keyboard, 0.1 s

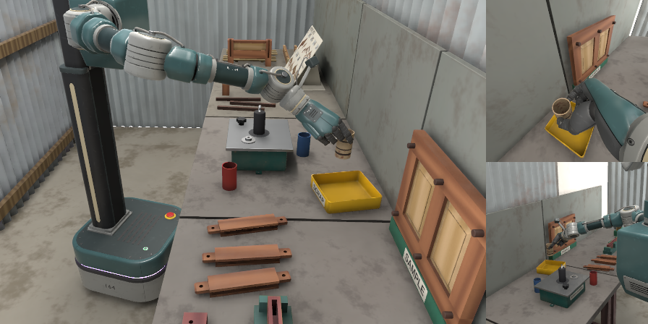R 268 455 965, 64 70 30, 43 0 -90, 21, tips 15 21 124, 14 70 125, 7 45 63, -10 42 56, -22 41 51. Base. Camera 634, 1 48 87, 100 -1 0

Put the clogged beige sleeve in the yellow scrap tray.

> d5 f10 s4 x15
